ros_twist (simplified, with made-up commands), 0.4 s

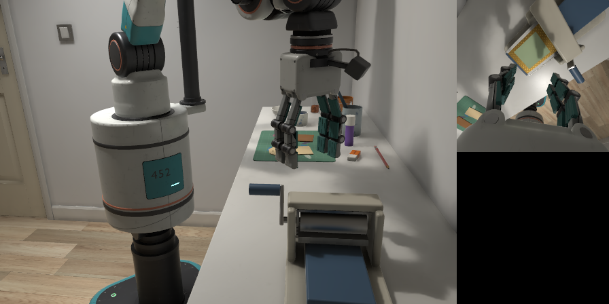R 686 14 154, -2 2 -100, -15 -99 -1, 74. Camera 1110 -440 361, -78 54 -32, 58 81 -4

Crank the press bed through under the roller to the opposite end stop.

twist: {linear: {x: 0.000, y: -0.183, z: 0.039}, angular: {x: 0.00, y: -0.03, z: 1.40}}
gripper: {position: 0.074}
